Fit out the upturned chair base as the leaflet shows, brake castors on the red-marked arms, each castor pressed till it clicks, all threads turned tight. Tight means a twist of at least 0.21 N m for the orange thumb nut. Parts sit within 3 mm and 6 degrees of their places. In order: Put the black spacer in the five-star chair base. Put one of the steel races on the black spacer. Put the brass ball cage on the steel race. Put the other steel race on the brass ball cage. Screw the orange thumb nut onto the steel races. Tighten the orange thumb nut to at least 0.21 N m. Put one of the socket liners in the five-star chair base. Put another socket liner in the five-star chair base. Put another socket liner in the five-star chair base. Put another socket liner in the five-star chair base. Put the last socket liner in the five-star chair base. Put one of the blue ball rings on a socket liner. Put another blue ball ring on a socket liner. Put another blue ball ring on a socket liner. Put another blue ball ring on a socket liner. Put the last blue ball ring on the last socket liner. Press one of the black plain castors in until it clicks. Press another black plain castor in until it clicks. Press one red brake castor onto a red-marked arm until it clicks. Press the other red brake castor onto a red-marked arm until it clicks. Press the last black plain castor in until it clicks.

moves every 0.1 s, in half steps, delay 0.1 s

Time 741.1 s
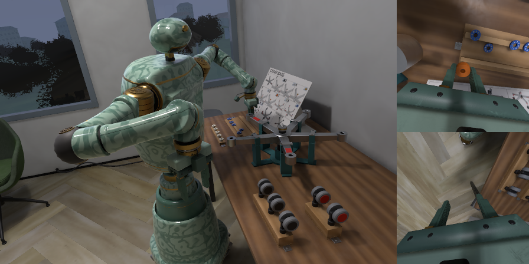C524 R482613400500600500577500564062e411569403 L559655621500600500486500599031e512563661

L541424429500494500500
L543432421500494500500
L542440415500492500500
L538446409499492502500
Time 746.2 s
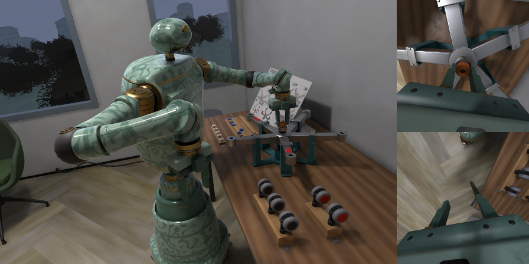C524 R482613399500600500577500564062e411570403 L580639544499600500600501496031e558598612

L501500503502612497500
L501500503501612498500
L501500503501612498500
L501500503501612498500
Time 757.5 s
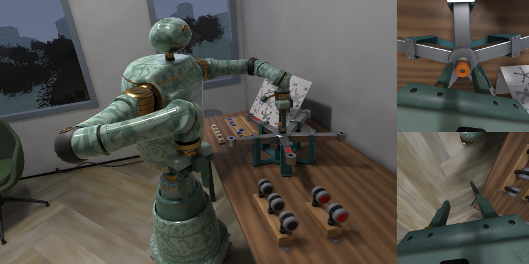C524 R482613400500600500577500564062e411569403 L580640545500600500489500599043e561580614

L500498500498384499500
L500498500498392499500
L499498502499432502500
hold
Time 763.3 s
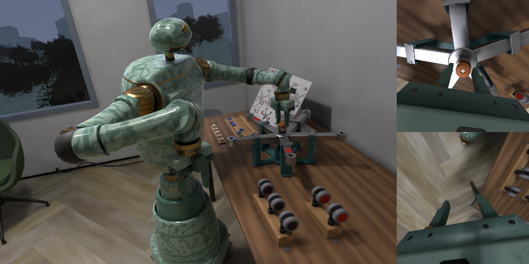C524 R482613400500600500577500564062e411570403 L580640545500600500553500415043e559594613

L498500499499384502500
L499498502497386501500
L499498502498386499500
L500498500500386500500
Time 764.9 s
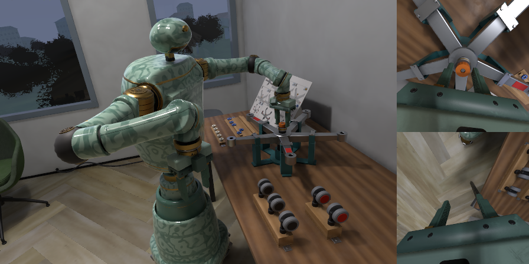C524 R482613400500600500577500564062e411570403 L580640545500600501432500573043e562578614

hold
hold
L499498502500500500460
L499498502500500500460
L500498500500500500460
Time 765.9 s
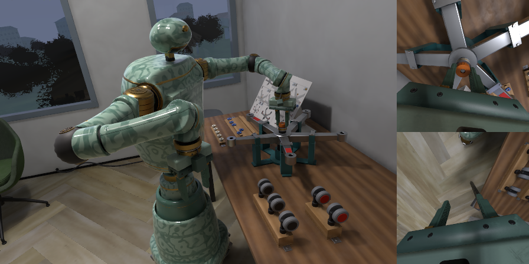C524 R482613400500600500577500564062e411570403 L580640545500600501418500557030e562576614

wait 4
L500498500500548500500
L500498500500594500500
L500498500500614500500
L500498500500614500500
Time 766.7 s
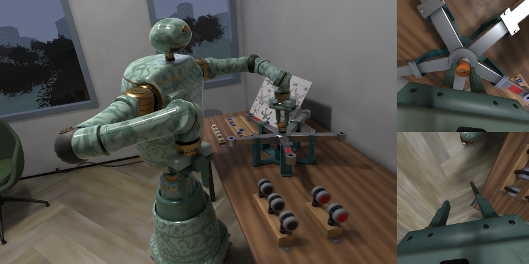C524 R482613400500600500577500564062e411570403 L580640545500600500441499581030e562578614

L500498500501614498500
L500498500501614498500
L500498500501614498500
L500498500501616498500e496524500
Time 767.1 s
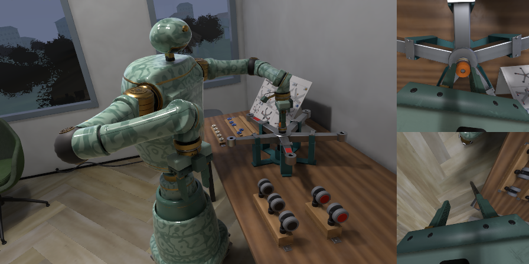C524 R482613400500600500577500564062e411570403 L580640545500600500519500598030e561581614

L500498500501616498500
L500498500501614498500
L500498500501614498500
L502498501501614498500
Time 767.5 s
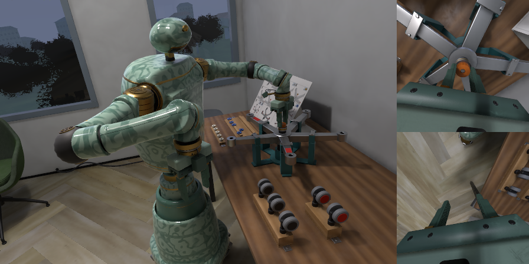C524 R482613400500600500577500564062e411569403 L580640545499600500586501551030e560586614

L502498501501616498500
L502498501502616497500
L502498501502614497500
L502498501499614497500
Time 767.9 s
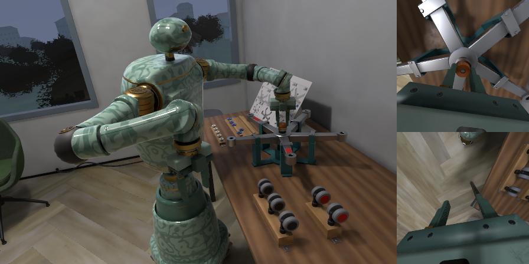C524 R482613400500600500577500564062e411569403 L580640545499600500596501471030e560589614

L502498501499614497500e494526499
L502498501499614497500
L502498501499616497500
L502498501499616497500
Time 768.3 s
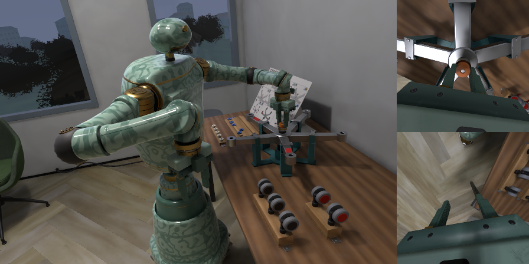C524 R482613399500600500577500564062e411570403 L580640545499600500543501410030e559594613

L502498501499616497500
L502498501501614498500
L501498503501614498500e491528492
L501498503501614498500
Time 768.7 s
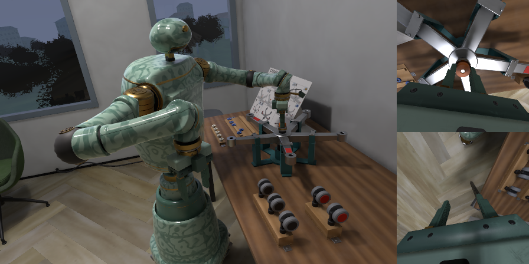C524 R482613400500600500577500564062e411570403 L580640545499600500462500408030e558597612

L501498503501614498500
L502498501501614498500
L502498501499616497500
L501498503499608497513e490528489
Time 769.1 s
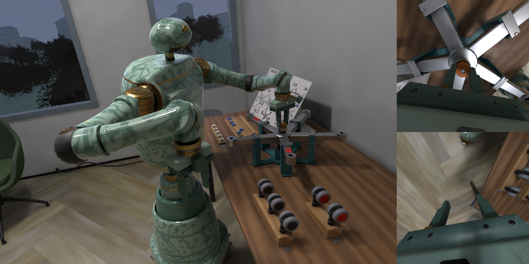C524 R482613399500600500577500564062e411569403 L580640545499600500406499466030e556603610

L501498503501570498500
hold
hold
L498500499500492500500
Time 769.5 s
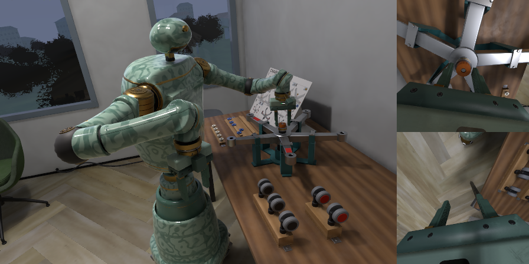C524 R482613400500600500577500564062e411570403 L580640545500600500401500517043e555606609

L498500499498454499500
L500500500498412499500
L499498502500390500500
L499498502499386502500e507476509
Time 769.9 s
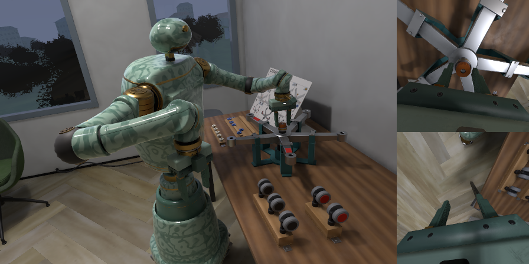C524 R482613400500600500577500564062e411570403 L580640545500600500401500485043e556604610

L500498500497386501500
L500500500498386499500
L500500500500386500500
L500498500499386502500
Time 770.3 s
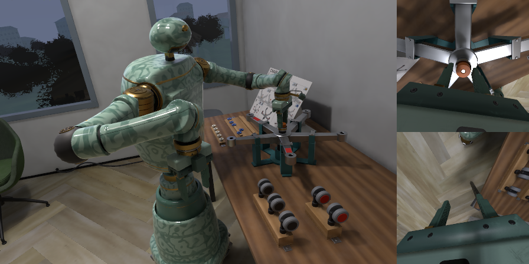C524 R482613400500600500577500564062e411569403 L580640545500600500444500417043e557599612

L500498500497386501500
L499498502500386500500e504484505
L497498501500384500500
L498500499499386502500
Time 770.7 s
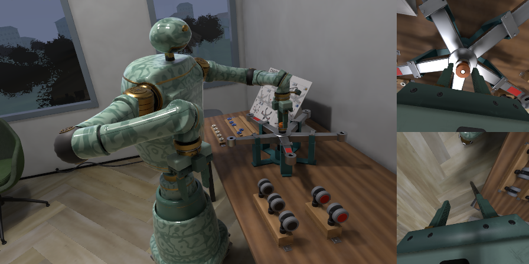C524 R482613400500600500577500564062e411569403 L580640545500600500534500406043e559593613

L500498500497386501500
L499498502499386502500
L499498502500384500500
L500500500500386500500
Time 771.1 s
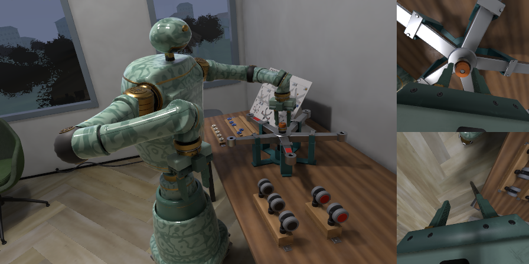C524 R482613400500600500577500564062e411569403 L580640545500600500593500462043e560589614

L498500499498386499500
L498498499497386501500
L500498500499386502500
L500498500499386502500
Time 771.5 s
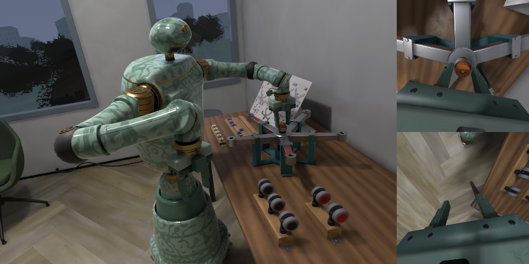C524 R482613400500600500577500564062e411569403 L580640545500600500594500533043e560586614

L498498499499386502500e502490501
L499498502498386499500
L499500502500384500500
L499500502499386502500
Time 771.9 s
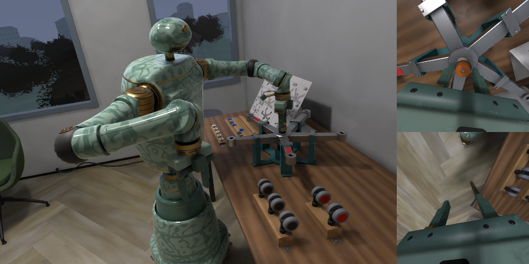C524 R482613400500600500577500564062e411569403 L580640545500600500539500592043e561583614

L498500499497386501500
L500498500498386499500
L500498500500386500500
L499498502499392502500
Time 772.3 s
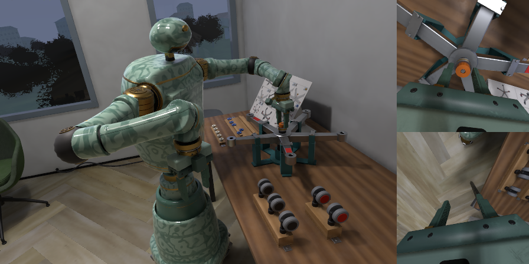C524 R482613400500600500577500564062e411569403 L580640545500600500458500591043e562579614

L499498502500430500500
hold
hold
L498500499500500500460
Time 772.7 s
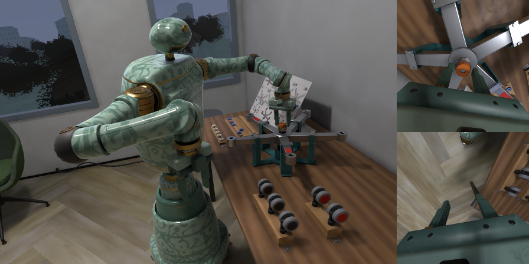C524 R482613400500600500577500564062e411569403 L580640545500600501419500558043e562577614

L500500500498500499460
L500500500498500499469
L500500500500502500500
hold
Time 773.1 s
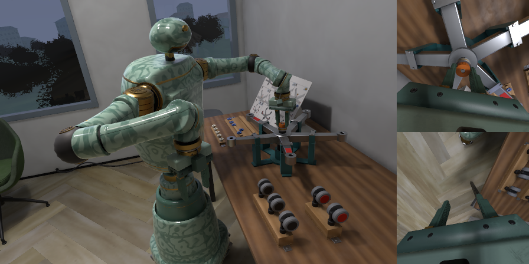C524 R482613400500600500577500564062e411569403 L580640545500600500419500558031e562577614

hold
L500500500500544500500
L500500500500588500500
L500500500500608500500
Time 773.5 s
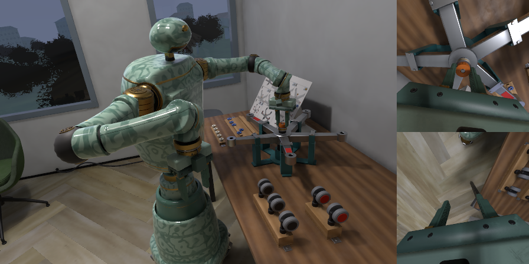C524 R482613400500600500577500564062e411569403 L580640545500600500426500567031e562577614

L500500500500610500500
L500500500501608498500
L500500500501610498500
L500500500501610498500
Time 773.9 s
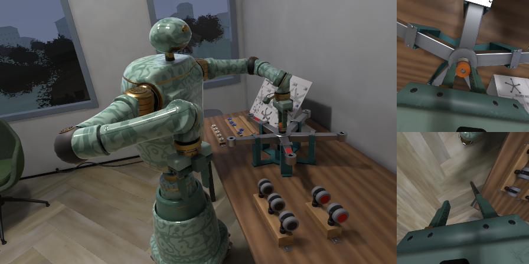C524 R482613400500600500577500564062e411569403 L580640545500600500495500600031e561580614

L499500502503610499500
L499500502503610499500
L499500502501610498500e497524498
L499500502501610498500
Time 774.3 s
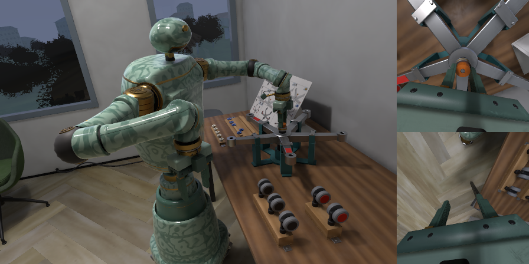C524 R482613399500600500577500564062e411569403 L580640545499600500569501573031e561584614

L499500502501610498500
L502500501502610497500
L502500501502608497500
L501500503502608497500
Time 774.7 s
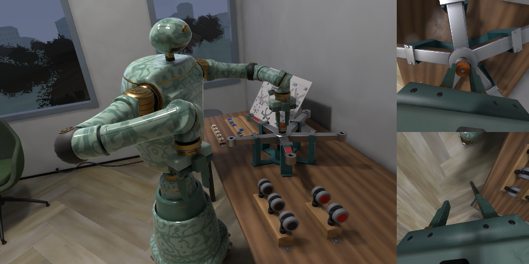C524 R482613399500600500577500564062e411569403 L580640545499600500600501492031e560589614

L501500503501606498500
L501500503499594497500
L501500503499576497500
L502500501499558497500
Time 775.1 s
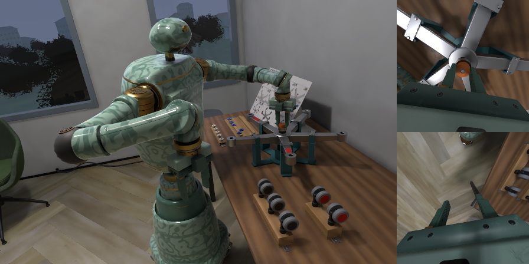C524 R482613399500600500577500564062e411569403 L580640545499600500575501433031e559591613

L500500500501546498500
L498500499500534500500
L497500501500524500500
hold
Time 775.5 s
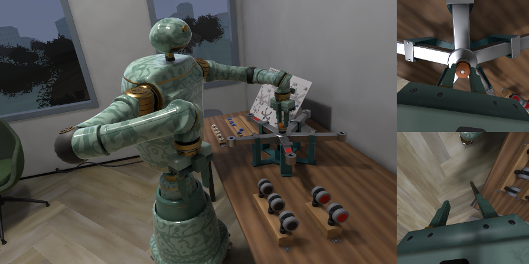C524 R482613399500600500577500564062e411569403 L581640545500600500547500412030e559592613

hold
hold
L497500501500502500513
hold
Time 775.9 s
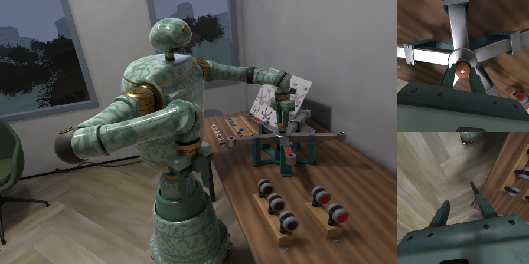C524 R482613399500600500577500564062e411569403 L581640545500600500544500410030e559593613

hold
L500498500
L500488500
L500472500
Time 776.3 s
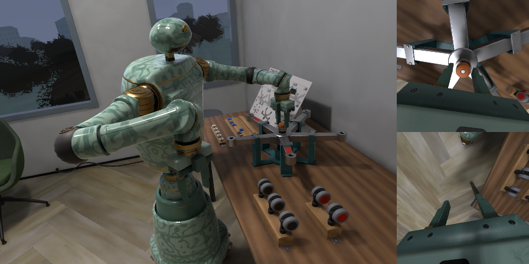C524 R482613400500600500577500564062e411569403 L580640545500600500544500410043e559593613

L499456509501496498500
L494448525501486498500
L489454549502474497500
L482466576503466495500
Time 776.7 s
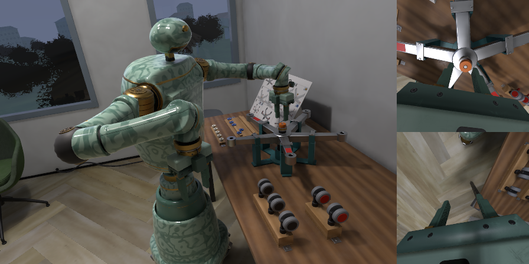C524 R482613399500600500577500564062e411569403 L580631548501600501549500413043e560587615

L478480594503462495500
L474492601505460496500
L472502605507458497500
L469508603507460497500
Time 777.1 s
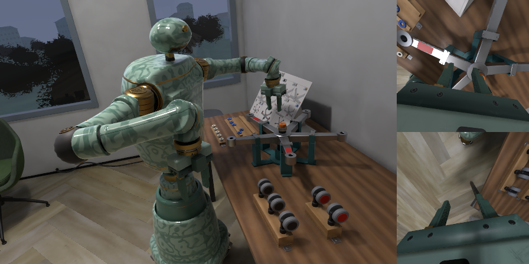C524 R482613400500600500577500564062e411569403 L576628567505600504571499430043e552581631

L467514602507460497500
L464518599505460499500
L462522598505460499500
L458524596507460497500
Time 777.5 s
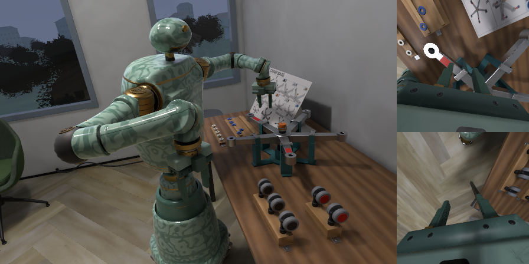C524 R482613400500600500577500564062e411569403 L569631588505599509589500454043e538575647

L455526594508460498500
L454528592507460500500
L454532592507462500497
L454532592507460500500
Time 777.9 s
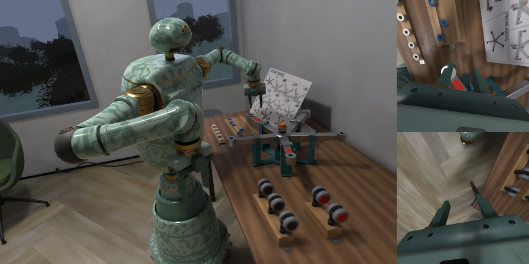C524 R482613400500600500577500564062e411569403 L560637608503599516598500481043e521567657

L454532589507460500500
L452532588506460501500
L448534586506462501500
L443536583506462501500e449474504
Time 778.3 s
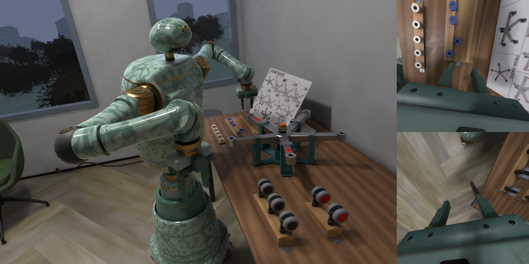C524 R482613400500600500577500564062e411569403 L550644627498598521600500510040e507559661

L436536576508460502500e454480503
L429536567508460502500e460482501
L420538555508460502500e465482500
L413540541505460503500e471486499
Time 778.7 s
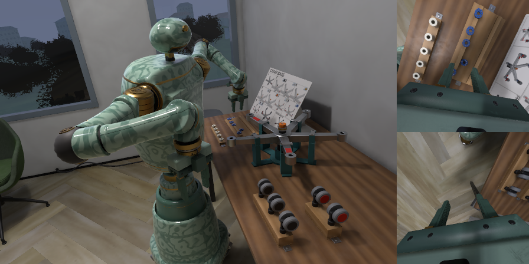C524 R482613400500600500577500564062e411569403 L537652642490597524593500538040e497554662

L405540522504460505500e478490498
L402538509506462506500e484496500
L404536496507462504500e487502502
L411534489505464503500
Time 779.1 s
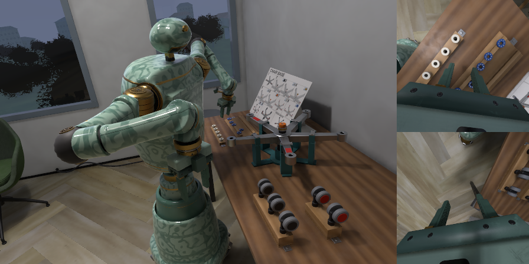C524 R482613400500600500577500564062e411570403 L517660647481595524578500563040e492552662

L427532486502472504500
L445530486501482503500
L468530490501490503500
L487530495
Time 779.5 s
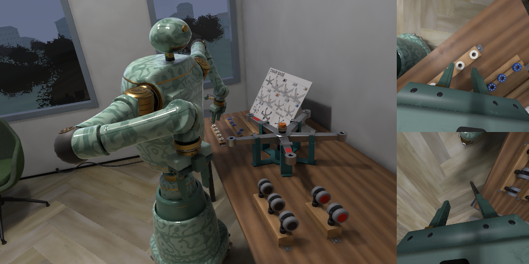C524 R482613400500600500577500564062e411569403 L502668644475594522565499576040e493555663

L498526499
L500514500e505510503
Le495506501
hold
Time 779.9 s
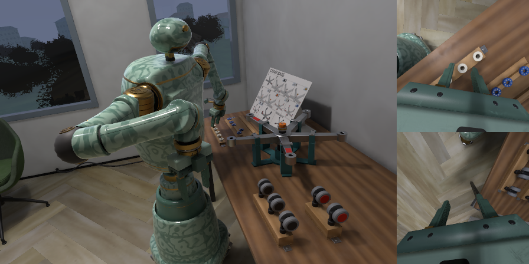C524 R482613400500600500577500564062e411569403 L502671644474594522565500576040e496558663

hold
hold
L500514504
L499526506e528514500
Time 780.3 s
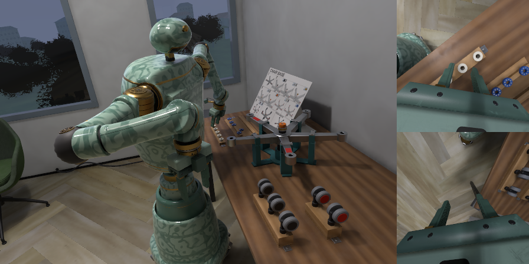C524 R482613400500600500577500564062e411570403 L502671644474594522565500576040e495558663

L498530503e536516498
L499526502e534514497
L500516500e524508498
L500506500e518504497
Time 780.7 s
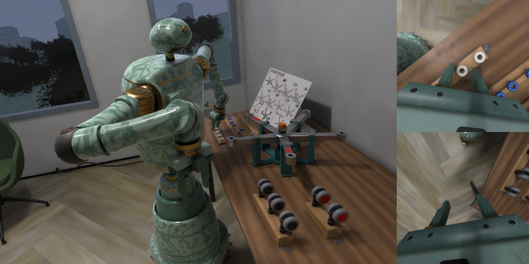C524 R482613400500600500577500564062e411570403 L502678645474594522565500576040e503561663

L500502500
hold
hold
L500500500498500499460
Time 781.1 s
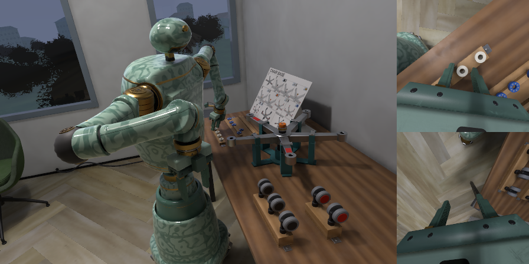C524 R482613400500600500577500564062e411569403 L502678645474594522565500576040e504561662

hold
L500498500500500500500
hold
hold
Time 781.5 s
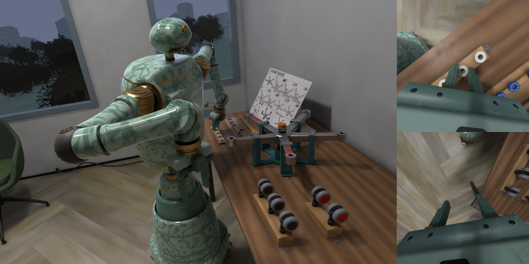C524 R482613400500600500577500564062e411569403 L502678645474594522565500576025e504561662

hold
L500484500
L500468500
L500458500
L504456500500498500500
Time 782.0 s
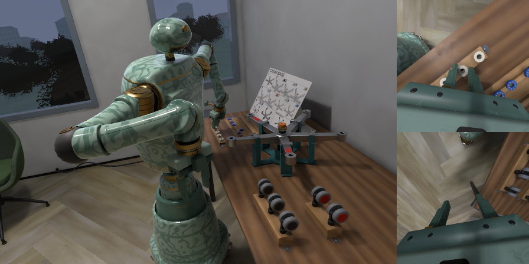C524 R482613400500600500577500564062e411569403 L502675645474594522565500576025e502559663

L519456500500492500500
L537452497500486500500
L555444494500482500500e484476495
L568436487500478500500e489480496
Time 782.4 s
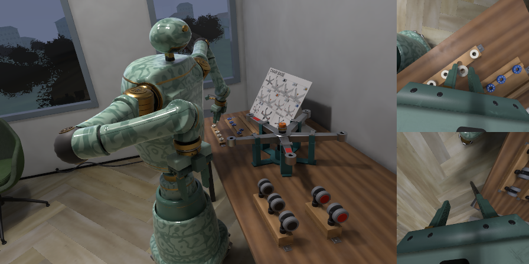C524 R482613400500600500577500564062e411569403 L506665644473594520561500579025e496551662

L573432479499476502500e500486496
L574430470499476502500e512490496
L568430457500476500500e522492495
L562428447500476500500e525494497
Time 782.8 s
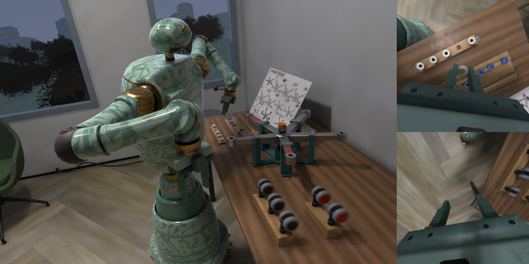C524 R482613400500600500577500564062e411570403 L523649639470594515545500589025e497547661

L555428440500476500500e528498496
L554430437500474500500
L557430436499474502500
L560434436497474501500
